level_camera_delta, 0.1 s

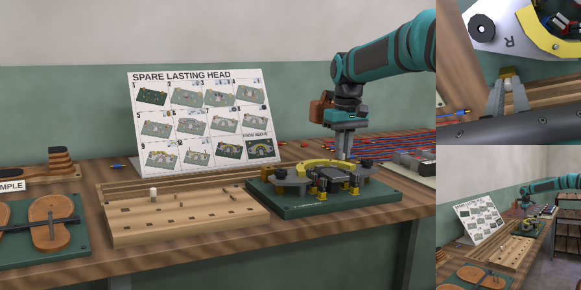R 338 330 1079, 1 100 0, -93 1 -36, 14. Base. Camera 379, 0 28 96, 100 -2 0

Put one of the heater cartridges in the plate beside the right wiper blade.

R500502500500500500511 B500500500
